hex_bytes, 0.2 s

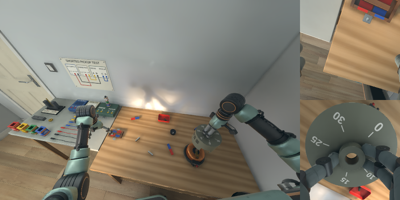R 344 525 301, 0 100 0, -87 0 -49, 29, tips 0 -22 145, 12 24 146, -12 24 146. L -337 633 349, 0 100 0, 99 0 14, 126, tips 0 75 145, 12 -74 147, -12 -74 147. Base. Camera 790, 0 67 74, 100 0 0

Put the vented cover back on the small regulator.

83792185B800800800E32800800800800800800800800800800800800800800800000800800800800800800800800800800800800
